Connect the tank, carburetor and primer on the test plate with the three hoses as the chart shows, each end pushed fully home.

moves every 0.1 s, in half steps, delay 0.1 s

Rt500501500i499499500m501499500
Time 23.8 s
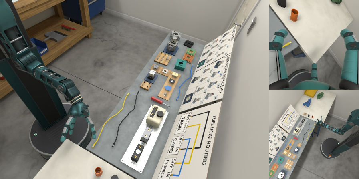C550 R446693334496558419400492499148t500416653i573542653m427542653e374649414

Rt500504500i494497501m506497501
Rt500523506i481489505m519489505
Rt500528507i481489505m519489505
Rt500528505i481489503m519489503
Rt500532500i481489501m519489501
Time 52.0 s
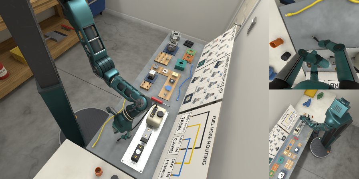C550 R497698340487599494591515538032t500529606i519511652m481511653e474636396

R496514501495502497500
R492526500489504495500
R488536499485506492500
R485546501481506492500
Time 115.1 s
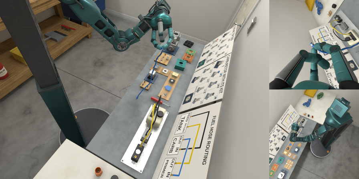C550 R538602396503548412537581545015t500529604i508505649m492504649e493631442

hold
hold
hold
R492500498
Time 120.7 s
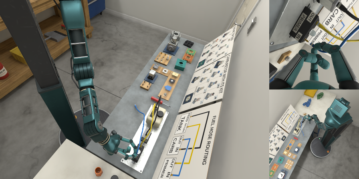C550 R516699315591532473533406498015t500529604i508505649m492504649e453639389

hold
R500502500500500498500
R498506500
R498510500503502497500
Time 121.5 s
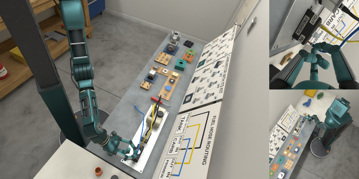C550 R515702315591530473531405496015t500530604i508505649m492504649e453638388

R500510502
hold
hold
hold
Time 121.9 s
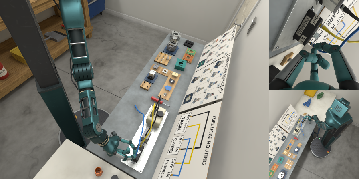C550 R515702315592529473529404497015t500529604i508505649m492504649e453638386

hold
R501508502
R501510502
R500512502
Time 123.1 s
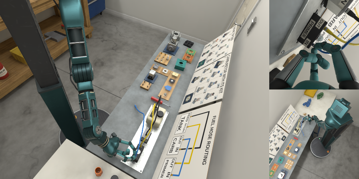C550 R515706315592528473529404497016t500529604i510506649m492504649e454635382

R501514502
R501508502t500500501
R501506502t500501501
Rt500501502
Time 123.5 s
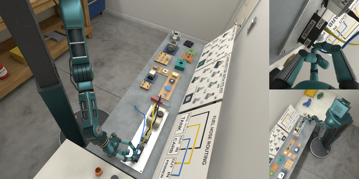C550 R515706315592529473529404497016t500529604i510506649m492504649e454635382

hold
hold
hold
R501504502
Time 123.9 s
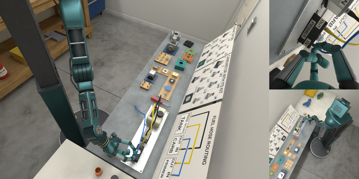C550 R515706315592529473529404497016t500530606i510506649m492504649e454635383

R501500502
R501498502
R501494502
hold
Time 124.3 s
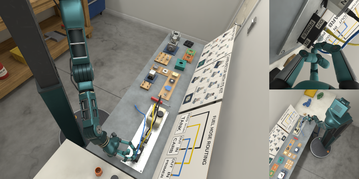C550 R515706315591530473530405496016t500530606i509505649m492504649e453636384

hold
R500496500
hold
Ri500500497m498501498
Rt500499498i508504499m492504499
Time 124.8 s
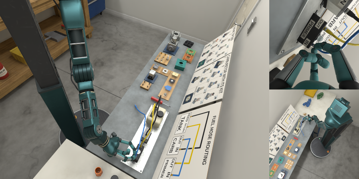C550 R515706315591530473530405496016t500530606i509505649m492504649e453637385

hold
Ri508504499m492504499
Ri509505502m491505502
Ri505503503m495503503
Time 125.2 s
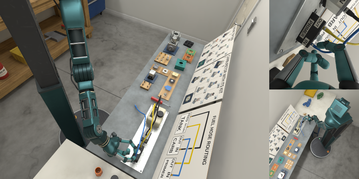C550 R515705315591530473530405496026t500529604i516509648m485508648e453636385

Rt500500501i501501504m498501504
Rt500501501i499499503
Rt500501502m501499502
hold
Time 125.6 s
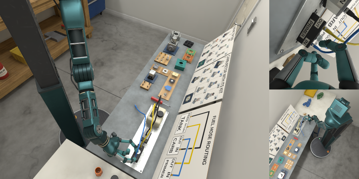C550 R515705315591530473530405496033t500529605i520511651m481511651e453637385

hold
hold
R495498503
R488496506
R475492511
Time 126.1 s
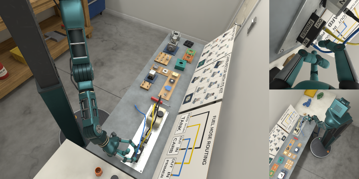C550 R515705315591530473530405496032t500530606i519511652m481511653e453637385

R465486519
R456478529507504497500
R453472542514508495500
R456464556523514491500
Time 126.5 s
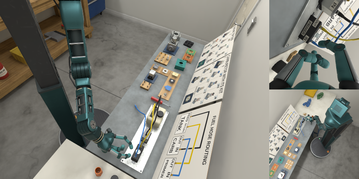C550 R507702320591530472529405493032t500530606i519511652m481511653e449642393

R462458565531520489500
R473454572542524489500
R482454578548528489500
R494456581553528492500
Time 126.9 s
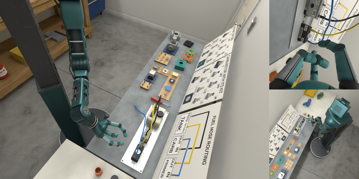C550 R500693333588532466521408466032t500530606i519511652m481511653e444647409

R504458581554528496500
R512458581555528501500
R520462583554526504500
R528468583555526509500
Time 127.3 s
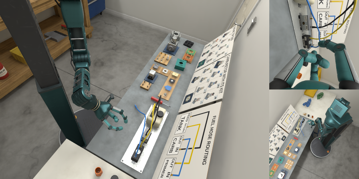C550 R500685350581545462509428432032t500530606i519511652m481511653e443649423

R535474580555526513500
R541480579552526514500
R546486576548528515500
R553496574546528521500
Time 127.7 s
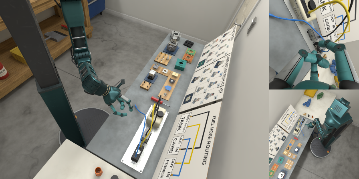C550 R507680366568566468499457410032t500530606i519511652m481511653e442649428

R555506572546526525500
R558518567547522529500
R558528561545520535500
R556540550544518541500
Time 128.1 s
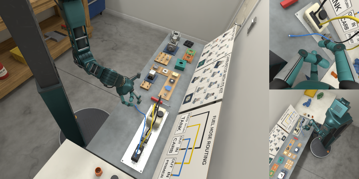C550 R517683381549585481487486402032t500530606i519511652m481511653e445649424

R548548540543516545500
R536552529539514546500
R524550522530512546500
R511544515523508542500
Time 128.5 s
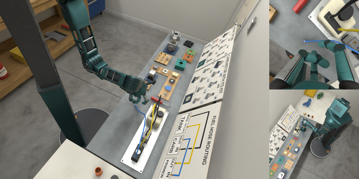C550 R525693389517598503476507403032t500530606i519511652m481511653e459647414

R504534509517504535500
R501522504510500521500
R500514502506498512500
hold
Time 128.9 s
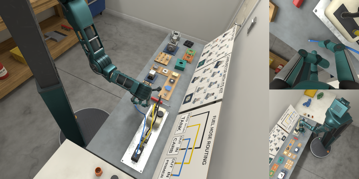C550 R525700391496599513472511405032t500530606i519511652m481511653e470642407

R500502500
hold
hold
R497506503500496500500
R497512505502492499500
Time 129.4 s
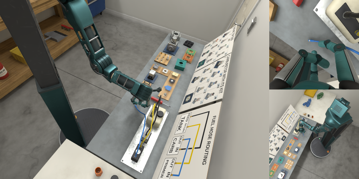C550 R525700391495599514472512405032t500530606i519511652m481511653e471641406

R491524510502488499500
R489532514502482499500
R486542517504476499500
R486542515507472497500
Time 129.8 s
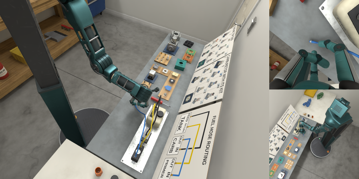C550 R523706394494599515483514402032t500530606i519511652m481511653e471641407

R489540512509470498500
R492534506510470500500
R498524500512474501500
R500516498512478503500
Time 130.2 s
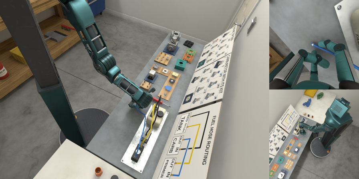C550 R521713396491598520503520402032t500530606i519511652m481511653e475639404

R501510496510484502500
R500506498506490501500
hold
Ri500500501
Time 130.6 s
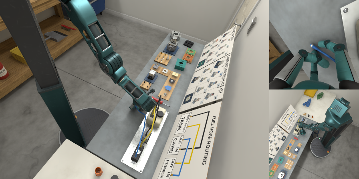C550 R521715395488596525513526404032t500530606i518511652m481511653e483632398

Ri501500502
hold
Rm508495500
Ri498499500m515491492
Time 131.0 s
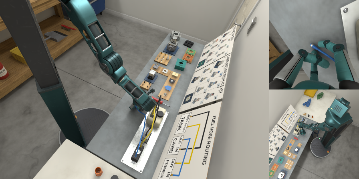C550 R521715395488596524513526404031t500530606i518510653m481511653e484632398

Ri485491493m516491491
Ri484491491m516491490
Ri487492493m512493493
Rm513493492
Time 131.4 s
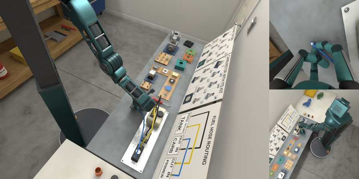C550 R521715395488596525513526404017t500530606i512507651m494503647e484632398

Ri489494494
Rt500499498
hold
hold
Ri484491490m515492488
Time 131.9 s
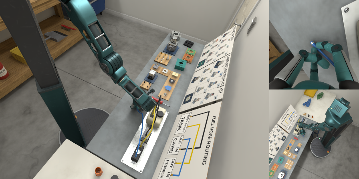C550 R521715395488596525512526404016t500529605i513507651m495503647e484632398

hold
hold
Rt500501501
Rt500501502
hold
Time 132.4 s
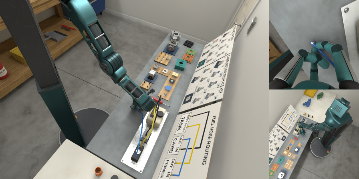C550 R521715395488596525512526404016t500529605i512507651m495503647e484632398

hold
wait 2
R500494500501502504500
R500486500502504511500
R502474500500508516500
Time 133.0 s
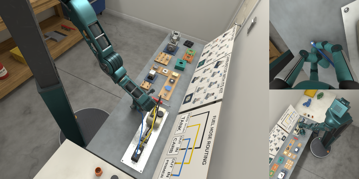C550 R521715395487596525512526404016t500530606i512507651m495503647e484632398

R502468500501510523500
R502462499502512527500
R502462499502512527500
R502470500501510521500
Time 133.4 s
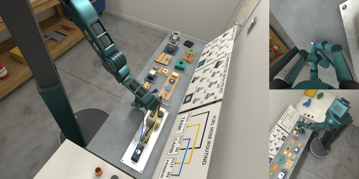C550 R521709395475593527502528404016t500530606i512507651m495503647e489627396

R502480500501508515500
R500488502
hold
R498500501
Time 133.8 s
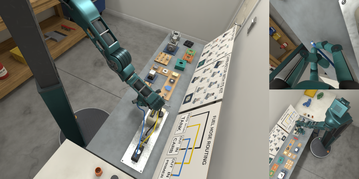C550 R521704395466590529493528404016t500530606i512507651m495503647e493623394

hold
R500502498
R503508497494502499500
R503516497488504497500
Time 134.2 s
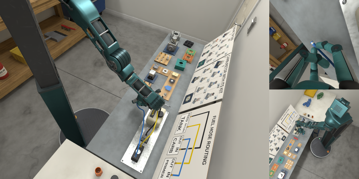C550 R521704396466590529493528404016t500530606i512507651m495503647e493623394

R501524496479504493500
R501526494470506487500
R500518492466502480500
R496508489465498475500
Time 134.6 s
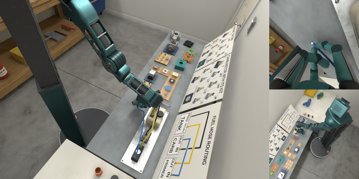C550 R522708394471594517491516402016t500530607i512507651m495503647e485632400

R498498483463490473500
R500490475464482471500
R501480469464474469500
R499474467464470469500
